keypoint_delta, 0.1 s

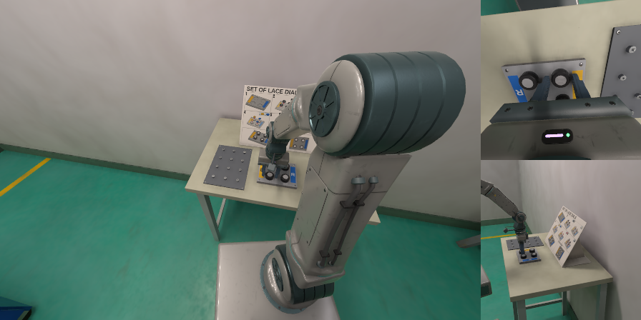R 126 548 415, 0 100 0, -98 0 19, 44. Base. Camera 582, 0 74 67, 100 0 0

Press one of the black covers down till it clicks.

R500494500506501499494501501 B500500500
